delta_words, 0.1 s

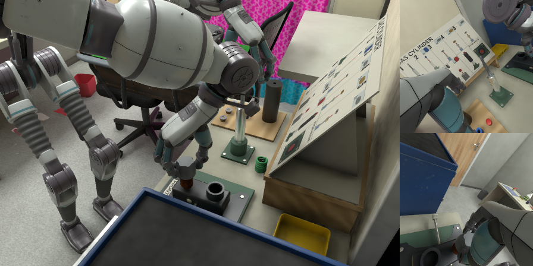R -38 522 538, 0 100 2, -95 1 -32, 36, tips 22 29 153, 30 86 154, 6 84 154. L 120 432 842, 0 100 0, -74 0 67, 119, tips 21 13 152, 30 -130 154, 6 -130 154. Base. Camera 637, -1 62 78, 100 1 0

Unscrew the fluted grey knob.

R left 1 down 2 away 1 tipnear 1 ccw 28 tipright 1 close 15t503531491i499479494m500492497 L right 0
